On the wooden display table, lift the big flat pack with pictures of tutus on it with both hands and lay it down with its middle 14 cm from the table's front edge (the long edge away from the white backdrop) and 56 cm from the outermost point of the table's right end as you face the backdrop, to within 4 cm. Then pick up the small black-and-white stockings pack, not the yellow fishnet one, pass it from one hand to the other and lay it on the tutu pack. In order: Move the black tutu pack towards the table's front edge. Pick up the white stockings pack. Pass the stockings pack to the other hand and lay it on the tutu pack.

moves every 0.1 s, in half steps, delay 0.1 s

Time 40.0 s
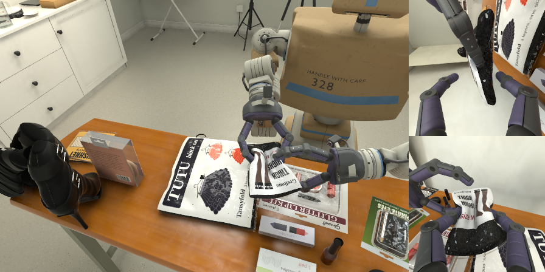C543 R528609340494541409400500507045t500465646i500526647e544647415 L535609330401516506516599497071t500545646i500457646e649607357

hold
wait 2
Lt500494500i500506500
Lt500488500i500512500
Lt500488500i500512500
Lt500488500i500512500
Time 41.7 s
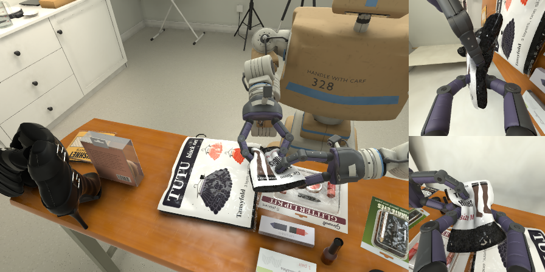C543 R528609340494541409400500507045t500465646i500526647e544647415 L535609330401516506516599497001t500510643i500493643e649607357

Rt500480502i500526502
Rt500474500i500536499 Lt500491497i500511496
Rt500475498i500534497 Li500511495
Ri500521497 Lt500491497i500512495
Rt500493499i500508498 Lt500491497i500513494
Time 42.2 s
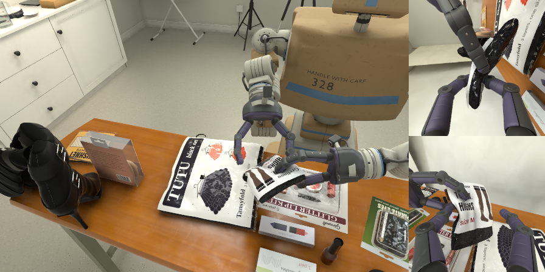C543 R528609340494541409400500507109t500437646i500562647e544647415 L535609330401516506516599497000t500509644i500492644e649607357

Ri500501500
Lt500490496i500514494
Rt500501500
hold
Li500516492
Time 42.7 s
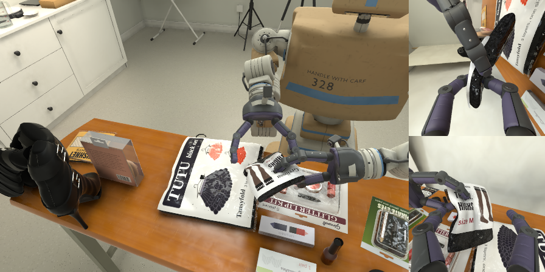C543 R528609340494541409400500507116t500433646i500566647e544647415 L535609330401516506516599497000t500508644i500491645e649607357

hold
R502494501 Lt500491496i500517492
R501492503
R496484507496502500500
R489474512493504500500
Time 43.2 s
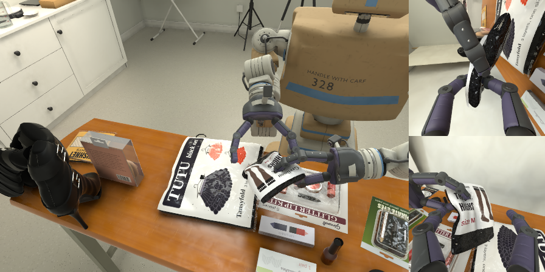C543 R528609340494541409400500507116t500434646i500566647e543647415 L535609330401516506516599497000t500508644i500491646e650607357

R473470524490512501500
R455474534487520502500 Lt500490496
R435490546490526501500 L501498503
R421506554496530500500 L499498506
R418516559500532500500 L489496519501498503500i500518491
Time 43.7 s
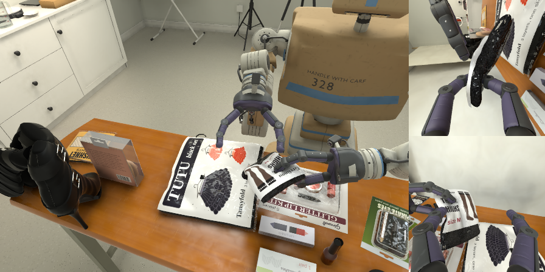C543 R515604348479533408403500522116t500434646i500566647e531650421 L534609330401516506516599497000t500507644i500490646e649607357

R417522565502534501500t500506500i500494500 L476496537501496503500
R424526572503532499500t500512500i500488500 L458496561500494504500
R434528579504530498500i500488500 L443496580501492505500
R438530584506528497500t500508500i500488500 L437494590501490505500
R439530582506528497500t500505500i500495500 L437494590501490505500e455520534
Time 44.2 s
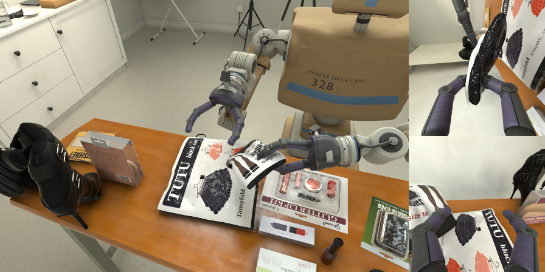C543 R494611367454534418413501549094t500445646i500555647e514655438 L524608344401513502513599499000t500507644i500490646e643615362

R438530580506528497500t500504500i500495500 L441500583501490505500
R433528577507526495500t500505500i500496500 L447508576501492503500
R421526565508522493500t500498500i500493500 L467528553500494496500
R413522551508516493500t500501500i500498500 L488546525501496487500
R405520545511514493500t500499500i500498500 L505560507503498479500
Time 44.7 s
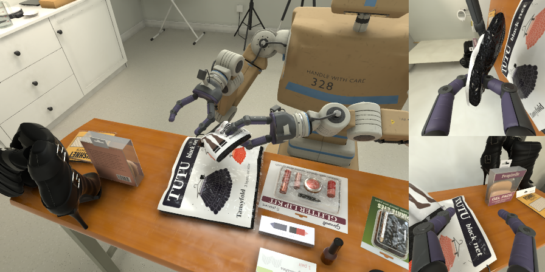C543 R475620386440542432425501566082t500449646i500547647e510658450 L511613361401513495513599500000t500507644i500490646e634618370

R408518539509512492500t500507500i500491500 L514560499502498473500
R425514531507510495500t500503500i500501500 L516554496502498473500
R446508522506508497500 L516548496501498475500
R472502512 L515546497502500480500
R493498505 L515542497501500487500
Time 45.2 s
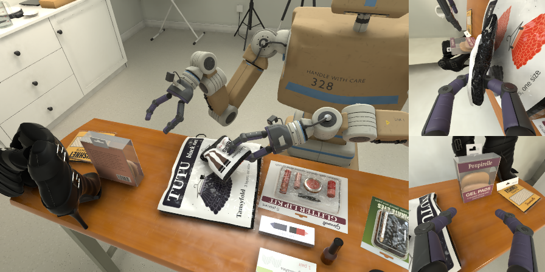C543 R455624395437550440431500572077t500452646i500546647e509657447 L513628361406535493534594502000t500507644i500490646e633617370

R500498500500502500500 L513532498501500491500
R502496501 L510518499500500493500
L504508500
L503500502
hold
